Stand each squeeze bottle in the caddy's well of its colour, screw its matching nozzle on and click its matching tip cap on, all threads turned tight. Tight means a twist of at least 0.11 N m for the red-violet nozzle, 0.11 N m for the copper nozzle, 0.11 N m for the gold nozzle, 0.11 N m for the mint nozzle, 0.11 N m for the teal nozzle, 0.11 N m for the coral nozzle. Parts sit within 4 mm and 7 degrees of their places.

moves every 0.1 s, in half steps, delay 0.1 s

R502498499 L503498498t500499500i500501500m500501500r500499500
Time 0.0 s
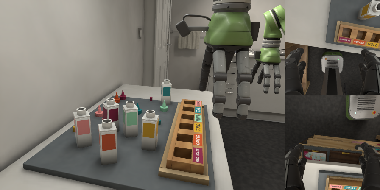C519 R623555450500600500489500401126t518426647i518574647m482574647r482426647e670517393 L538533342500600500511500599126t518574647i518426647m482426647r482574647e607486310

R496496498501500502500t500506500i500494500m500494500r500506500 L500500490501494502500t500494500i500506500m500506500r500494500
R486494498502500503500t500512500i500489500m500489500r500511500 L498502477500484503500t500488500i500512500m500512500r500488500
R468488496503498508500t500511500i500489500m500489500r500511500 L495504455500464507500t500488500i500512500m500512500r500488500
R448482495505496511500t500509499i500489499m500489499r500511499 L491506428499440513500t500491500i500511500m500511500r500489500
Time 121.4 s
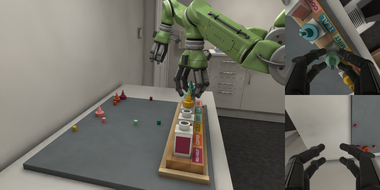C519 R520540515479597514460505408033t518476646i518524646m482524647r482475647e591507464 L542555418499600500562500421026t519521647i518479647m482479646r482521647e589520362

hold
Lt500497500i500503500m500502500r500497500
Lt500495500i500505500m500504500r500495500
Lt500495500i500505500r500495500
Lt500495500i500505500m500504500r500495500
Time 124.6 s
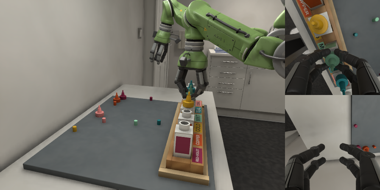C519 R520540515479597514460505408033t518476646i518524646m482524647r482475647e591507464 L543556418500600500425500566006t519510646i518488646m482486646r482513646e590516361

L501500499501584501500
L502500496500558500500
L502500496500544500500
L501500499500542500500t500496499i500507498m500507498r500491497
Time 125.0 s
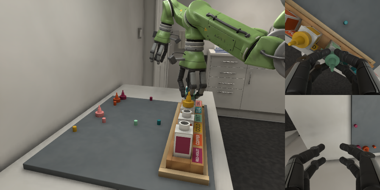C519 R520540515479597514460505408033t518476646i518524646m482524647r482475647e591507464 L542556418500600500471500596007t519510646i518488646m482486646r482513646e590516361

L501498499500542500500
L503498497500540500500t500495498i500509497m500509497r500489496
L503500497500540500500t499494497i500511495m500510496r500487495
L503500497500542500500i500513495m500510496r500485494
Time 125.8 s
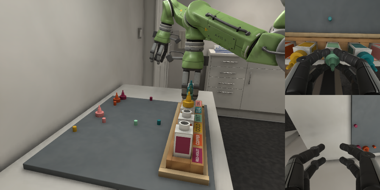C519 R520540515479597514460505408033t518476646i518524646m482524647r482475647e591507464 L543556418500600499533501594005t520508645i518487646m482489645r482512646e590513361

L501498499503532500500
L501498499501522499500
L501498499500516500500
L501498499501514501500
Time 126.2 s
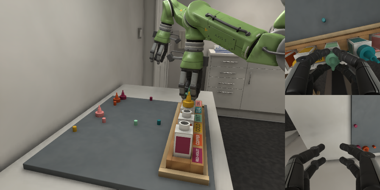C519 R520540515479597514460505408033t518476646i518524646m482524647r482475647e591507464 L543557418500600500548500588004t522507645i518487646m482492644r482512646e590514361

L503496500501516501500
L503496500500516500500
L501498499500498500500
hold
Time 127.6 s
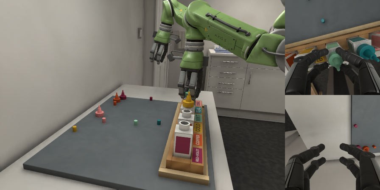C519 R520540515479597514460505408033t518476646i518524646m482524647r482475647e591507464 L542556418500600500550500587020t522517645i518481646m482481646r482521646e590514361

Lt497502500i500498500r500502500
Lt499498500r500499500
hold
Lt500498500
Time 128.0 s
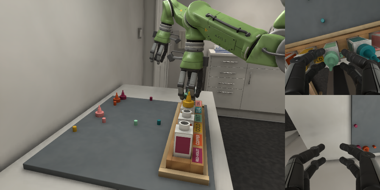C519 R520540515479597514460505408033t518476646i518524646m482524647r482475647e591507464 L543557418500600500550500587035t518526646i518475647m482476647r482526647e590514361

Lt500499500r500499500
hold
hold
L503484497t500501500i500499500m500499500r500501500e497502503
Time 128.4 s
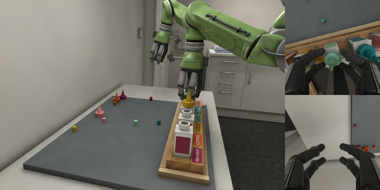C519 R520540515479597514460505408033t518476646i518524646m482524647r482475647e591507464 L543557418500600500550500587033t518524646i518475647m482476647r482525647e590514361

L500470497500498500500t500507500i500494500m500493500r500507500e494498505
Re499498501 L486464502501492501500t500512500i500488500m500487500r500512500e484496515
Re499494501 L467466506503482503500t500511500r500511500e474494522
L447472511504466507500
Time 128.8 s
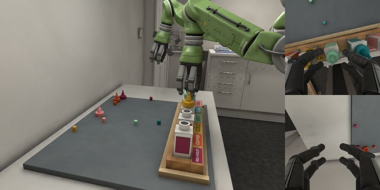C519 R520540515479597514460505408033t518476646i518524646m482524647r482475647e591507464 L540551419499600500546500589049t518533647i518468647m482468647r482532647e589514362

L432480515505448509500
L423488517511428512500
L423494517516412515500e465516521
L424500516519404515500
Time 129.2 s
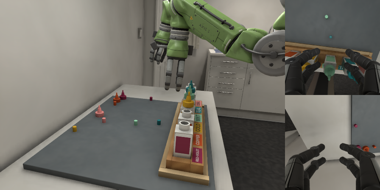C519 R519540515479597514460505408033t518476646i518524646m482524647r482475647e591507464 L526548422492600504506497600057t518537647i518464647m482463647r482537647e581515368

L426504517524400514500
L426508517529398514500
L426512517531400512500
L426514517535402511500
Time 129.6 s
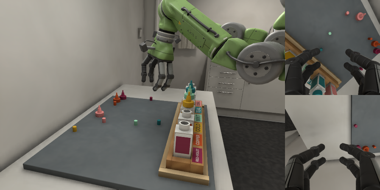C519 R520540515479597514460505408033t518476646i518524646m482524647r482475647e592507464 L507549427476597510434476571057t518537647i518464647m482463647r482537647e572523373

L427516516538402508500
L427520516542402507500
L427522516546404506500
L427522516549408506500
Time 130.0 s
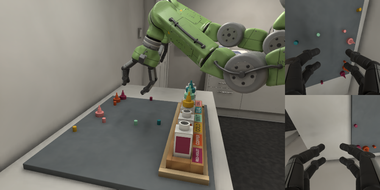C519 R519540515479597514460505408033t518476646i518524646m482524647r482475647e592507464 L491553431463592515408462503057t518537647i518464647m482463647r482537647e567528375

L429524517552408503500
L431528517557410502500
L431530517558414501500
L430532516555424501500
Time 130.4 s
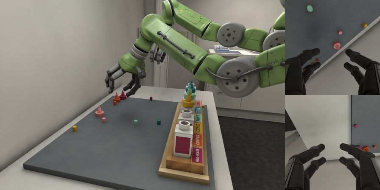C519 R520540515479597514460505408033t518476646i518524646m482524647r482475647e592507464 L477558435452585520424471442057t518537647i518464647m482463647r482537647e564530376

L431534517551434499500
L439538516541450500500
L449536515530466500500
L466532510517482501500
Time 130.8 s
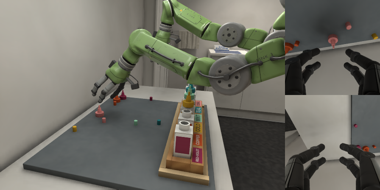C519 R519540515479597514460505408033t518476646i518524646m482524647r482475647e592507464 L463565439443579523457495410057t518537647i518464647m482463647r482537647e559529377

L481524506
L494514503
L499502499501500501500
hold
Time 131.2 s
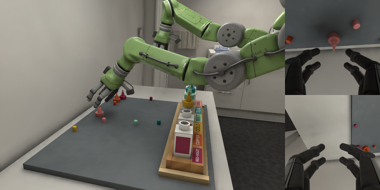C519 R520540515479597514460505408033t518476646i518524646m482524647r482475647e592507464 L458570440442578524462500408057t518537647i518464647m482463647r482537647e557527378

hold
L497518500t500497500i500503500m500503500r500497500
L493538498t500492500i500508500m500509500r500492500
L490548498t500488500i500512500m500512500r500488500
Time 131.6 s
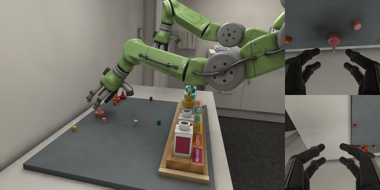C519 R520540515479597514460505408033t518476646i518524646m482524647r482475647e592507464 L458572440442578524462500408055t518536647i518464647m482464647r482536647e556527379

L492544500t500488500i500512500m500512500r500488500e487480507
L497530500t500498499i500503499m500503499r500497499
L501514499t500495499i500508498m500508498r500492498
Lt500496500i500504500m500504500r500496500
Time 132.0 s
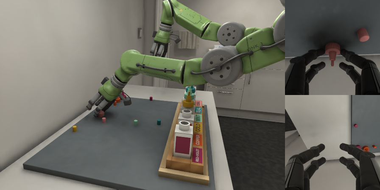C519 R519541515479597514460505408033t518476646i518524646m482524647r482475647e592506464 L456581441442578524462500408034t518525646i518475646m482475646r482525646e555524379

L500498497t500497500i500504500m500504500r500496500
Lt500495498i500508498m500507498r500493498
Lt500492497i500514495m500511496r500490496
L503498497
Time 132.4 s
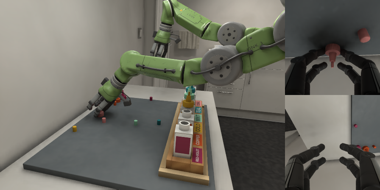C519 R520540515479597514460505408033t518476646i518524646m482524647r482475647e592506464 L456581441442578524462500408030t518523646i518477646m482482645r482518645e554524379

Lt500491498i500514496m500507498r500493498
L503494497
L503482497r500498500
L509468497
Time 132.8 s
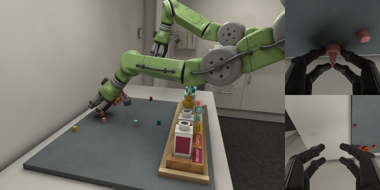C519 R520540515479597514460505408033t518476646i518524646m482524647r482475647e592506464 L456580441442578524462500408029t518523646i518478646m482490642r482510642e554524379

L530450502499502499500
L556438508497506497500
L584430514496512496500
L607430518493516493500
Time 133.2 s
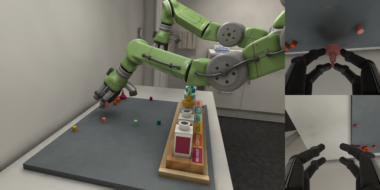C519 R519540515479597514460505408033t518476646i518524646m482524647r482475647e592506464 L466568443444579526457499410029t518523646i518478646m482491642r482510642e561529378

L621436521492518491500
L622440523492520491500
L625446523493522490500
L625450523493522490500
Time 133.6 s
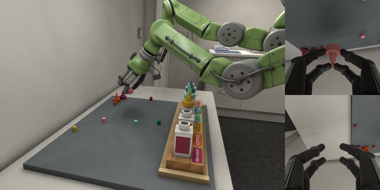C519 R520540515479597514460505408033t518476646i518524646m482524647r482475647e592506464 L491555448452583529445497417029t518523646i518478646m482491642r482510642e571533378

L628456523493522490500
L629458524493522490500
L629462524495524491500
L632468524495524491500
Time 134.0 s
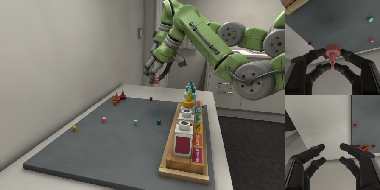C519 R520540515479597514460505408033t518476646i518524646m482524647r482475647e592506464 L515548452461586532434498425029t518523646i518478646m482491642r482510642e578533379

L632476524495522491500
L628484523496522493500
L607498518497518494500
L580512513497512494500
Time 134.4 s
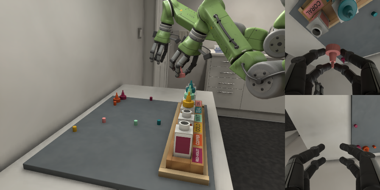C519 R520540515479597514460505408033t518476646i518524646m482524647r482475647e592506464 L543544458471589535422499437029t518523646i518478646m482491642r482510642e589533380

L546522509499508496500
L520524504
L504518499
hold
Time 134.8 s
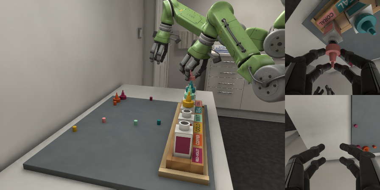C519 R520540515479597514460505408033t518476646i518524646m482524647r482475647e592506464 L549548460473590535420500440029t518523646i518478646m482491642r482510642e591535379

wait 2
L503498497
hold
L501502499
L503506500
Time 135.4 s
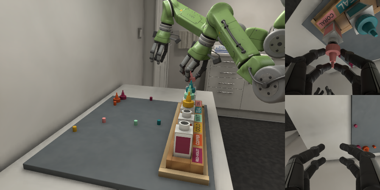C519 R520540515479597514460505408033t518476646i518524646m482524647r482475647e592506464 L549548459474590535420500440029t518523646i518478646m482491642r482510642e591536378

L504508499503500500500
L503508497
L503504494
L504500493501500501500
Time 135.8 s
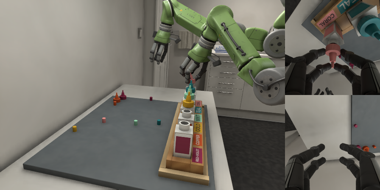C519 R520540515479597514460505408033t518476646i518524646m482524647r482475647e592506464 L550550460474589536420501440029t518523646i518478646m482491642r482510642e592537378

L506502492510500507500
L506504492518500513500
L507508490522500518500
L507510490522500518500
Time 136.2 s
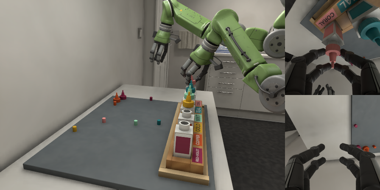C519 R520540515479597514460505408033t518476646i518524646m482524647r482475647e592506464 L550551459467583545420500440029t518523646i518478646m482491642r482510642e595542371

L506508492517500512500
hold
hold
hold
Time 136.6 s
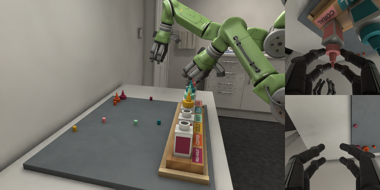C519 R520540515479597514460505408033t518476646i518524646m482524647r482475647e592506464 L551552458462577551420500440029t518523646i518478646m482491642r482510642e598545366

hold
L502498496500498500500t500493498i500510497
Lt500498499i500503499
L501500499500496500500t500501500i500499500m500499500r500501500
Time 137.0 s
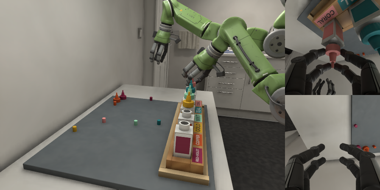C519 R520540515479597514460505408033t518476646i518524646m482524647r482475647e592506464 L551552458462578550420500439029t518523646i518478646m482491642r482510642e598545366

Lt500501500i500499500m500498500r500502500
L501500499500496500500t500502500i500498500m500497500r500503500
L500500497499494499500t500502500i500498500m500497500r500503500
L500500497489484491500t500505500i500495500m500492501r500508501
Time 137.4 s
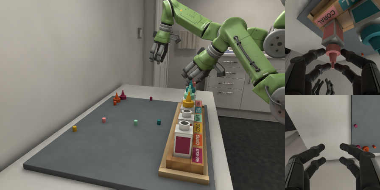C519 R520540515479597514460505408033t518476646i518524646m482524647r482475647e592506464 L551552458461578549422500437033t518525646i518476646m482489642r482512642e598545366

L500502497478470479500i500496500m500488503r500512503
L502506496466450461500t500501500i500498500m500488503r500512503
L504506496459434445500m500490503r500509503
L506500497467428438500r500505502
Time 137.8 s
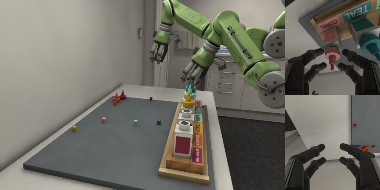C519 R520540515479597514460505408033t518476646i518524646m482524647r482475647e592506464 L551554457468592524442501419041t518529646i518472646m482477645r482523645e594539377

L506500497475428438500m500496501r500503501
L504500493486428453500
L504498493495424477500
L506500495500422494500r500501500
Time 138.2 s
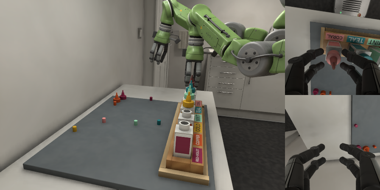C519 R519541515479597514460505408033t518476646i518524646m482524647r482475647e592506464 L552555456500600500499500400040t518528647i518472646m482472646r482527647e583520391

L504498496500420500500
L503498497500418500500
L501500499500418500500
L500502497500420500500
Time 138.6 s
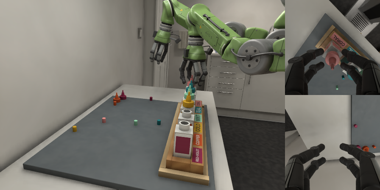C519 R520540515479597514460505408033t518476646i518524646m482524647r482475647e592506464 L553555456500600500555500416040t518528646i518472646m482472646r482528647e583520391

L502498496501420501500
L502498496501432501500
L503498497501450499500
L503498497501470499500
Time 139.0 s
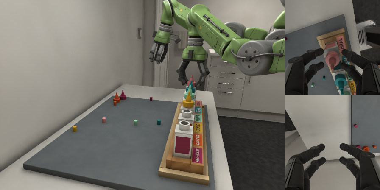C519 R519540515479597514460505408033t518476646i518524646m482524647r482475647e592506464 L552555456500600500586500449040t518528646i518472646m482472646r482528647e584520391

L503498497500488500500
hold
hold
hold
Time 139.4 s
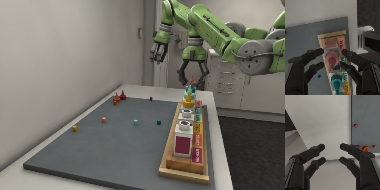C519 R520540515479597514460505408033t518476646i518524646m482524647r482475647e592506464 L553555456500600500590500457040t518528646i518472646m482472646r482528647e584520391

hold
L502496496
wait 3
Lt500495500i500504500m500504500r500495500
hold
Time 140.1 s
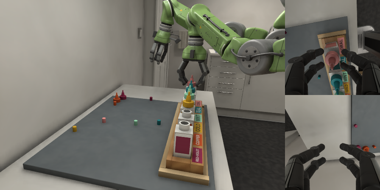C519 R520540515479597514460505408033t518476646i518524646m482524647r482475647e592506464 L553555456500600500590500456040t518528647i518472646m482472646r482528647e584520391

Lt500495500i500504500m500504500r500495500
Lt500495500i500504500m500504500r500495500
Lt500495500i500504500m500504500r500495500
Lt500495500i500504500m500504500r500495500
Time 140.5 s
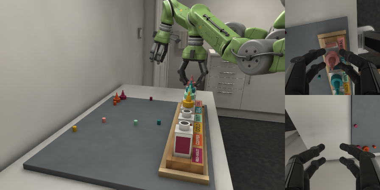C519 R520540515479597514460505408033t518476646i518524646m482524647r482475647e592506464 L553555456500600500590500456026t518520646i518478646m482478646r482521647e584520391

Lt500495500i500504500m500504500r500495500
Lt500495500i500504500m500504500r500495500
Lt500495500i500504500m500504500r500495500
Lt500495500i500504500m500504500r500495500
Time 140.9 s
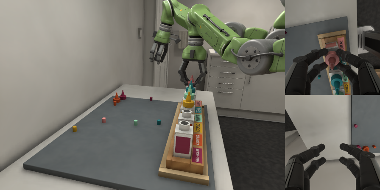C519 R520540515479597514460505408033t518476646i518524646m482524647r482475647e592506464 L553555456500600500590500456016t518514646i518482646m482482646r482515647e584520391

Lt500495500i500504500m500504500r500495500
Lt501500500i500504500m500499500r500499500
Lt500498499i500502499m500503499r500497499
Lt500495497i500507497m500508497r500492496
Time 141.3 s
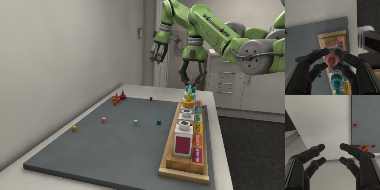C519 R520540515479597514460505408033t518476646i518524646m482524647r482475647e592506464 L553555456500600500590500456012t519512647i518485647m482482647r482514647e584520391

Lt500491496i500511495m500514495r500487494
Li500510496m500512496r500488495
Lt500494498
Re499502501 L502500496e499492499
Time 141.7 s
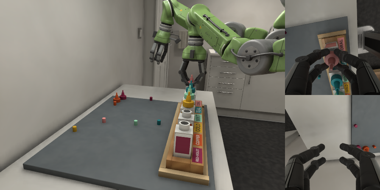C519 R520540515479597514460505408033t518476646i518524646m482524647r482475647e592506464 L553555456500600500590500456008t519510646i518486645m482485646r482512646e584520391

L502500496500530500500
L500498497500578500500i500510497
L501500499501612501500t499493497i500510496m500511496r500489496
L501498499501624501500i500511496m500512496r500488495
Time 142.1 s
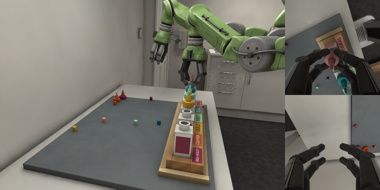C519 R520540515479597514460505408033t518476646i518524646m482524647r482475647e592507464 L552555456500600500560500420008t519510646i518486646m482485646r482512646e584517390

L503498497500624500500
L503500497500622500500
L500500497500624500500
L500500497500624500500
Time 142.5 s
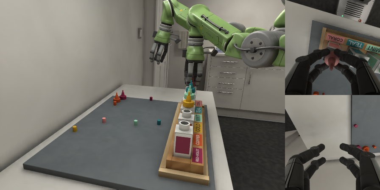C519 R520540515479597514460505408033t518476646i518524646m482524647r482475647e592507464 L553555456500600500487500401007t519510646i518486646m482486646r482512646e584515389

L503500497500604500500
L503498497501570501500
L503498497501548501500
L503500497500542500500
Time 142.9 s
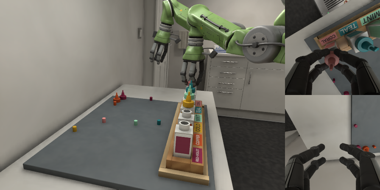C519 R520540515479597514460505408033t518476646i518524646m482524647r482475647e592507464 L552555456500600501426500432007t519510646i518487646m482486646r482512646e585511388

L503500497500540500500
L501500499500540500500
L501500499500540500500
L503500497500540500500
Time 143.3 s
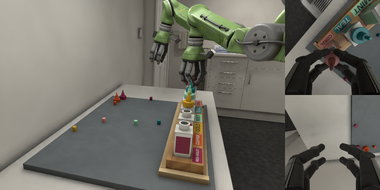C519 R520540515479597514460505408033t518476646i518524646m482524647r482475647e592507464 L553555456500600500411500454007t519510646i518487646m482486646r482512646e585510388

L502500496500540500500
L500500497500542500500
L500500497500542500500
L503498497501540501500
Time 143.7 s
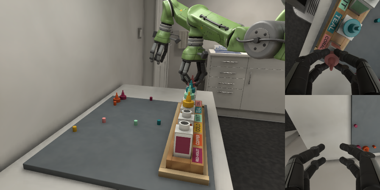C519 R520540515479597514460505408033t518476646i518524646m482524647r482475647e592507464 L552555456500600500402500482007t519510646i518487646m482486646r482512646e585508387

L503500497501560501500
L503500497500594500500
L503500497500596500500
L501500499500570500500
